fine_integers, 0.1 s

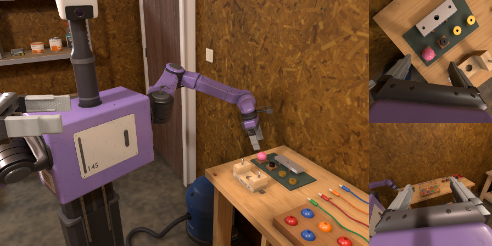R 368 -204 571, 52 85 -7, 86 -52 4, 94. L 219 693 108, 33 14 -93, 42 -91 2, 94. Base. Camera 841 -365 757, -66 63 -42, 70 72 -2
36766,-20381,57116,-16530,-9787,-15813,9400,21925,69257,10769,-29583,-6539,-5540,9400,0,0,0

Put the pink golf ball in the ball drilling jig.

36816,-20374,57112,-16534,-9797,-15815,9400,21420,69681,10770,-29457,-6610,-5304,9400,2,0,-7
